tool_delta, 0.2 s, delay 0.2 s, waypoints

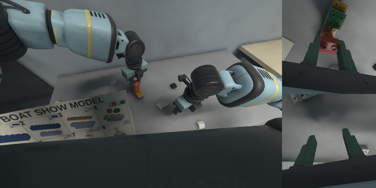R 188 421 176, 0 100 0, 88 0 48, 50. L -28 397 319, 0 100 1, 80 -1 61, 31. Base. Head -4 58. Camera 502, 0 85 53, 100 0 0

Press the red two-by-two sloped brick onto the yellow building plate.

R501499500500500500500 L477497505500499514469 B500500500 E500500
